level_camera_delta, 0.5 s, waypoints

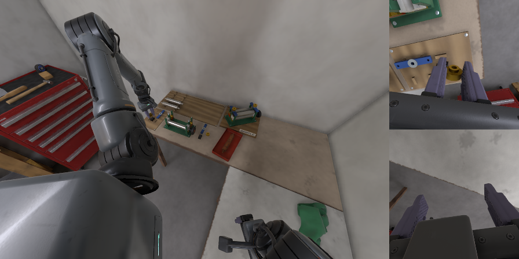R 154 512 -28, 0 100 0, 15 0 -99, 94. L -301 641 625, 0 100 0, -73 0 -68, 27. Base. Head 82 52. Camera 755, 0 79 61, 100 0 0

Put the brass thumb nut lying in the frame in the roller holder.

R500500499 L498570500500540500473 B500500500 E499500
